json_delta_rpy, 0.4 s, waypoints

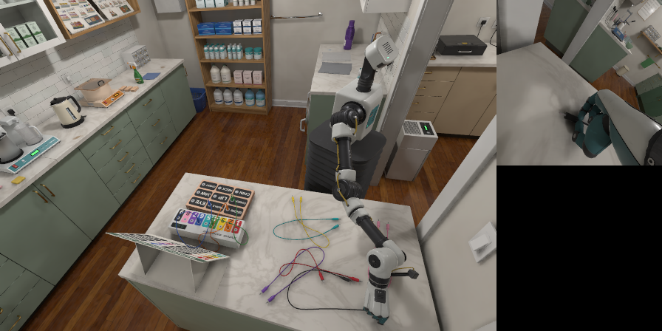R 498 -682 878, 0 0 -100, 54 -84 0, 0, tips 17 38 105, 19 53 107, 7 45 63, -10 42 56, -22 42 51. Base. Camera 432 -1135 1898, -57 46 -68, 69 72 -9

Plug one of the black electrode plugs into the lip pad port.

{"arm": {"position": {"x": 6.8, "y": -8.3, "z": 84.3}, "rotation": {"roll": -0.8, "pitch": -1.1, "yaw": 2.1}, "thumb": {"thumb_x": 1.1, "thumb_y": 5.5, "thumb_z": -2.5}, "index": {"index_x": 1.0, "index_y": -5.4, "index_z": -2.4}, "middle": {"middle_x": 0.0, "middle_y": -0.2, "middle_z": 0.2}, "ring": {"ring_x": -0.3, "ring_y": 0.2, "ring_z": -0.4}, "little": {"little_x": 0.7, "little_y": -0.8, "little_z": 0.4}}, "base": {"forward": 0.1, "left": 0.1, "turn_left": 0.0}}
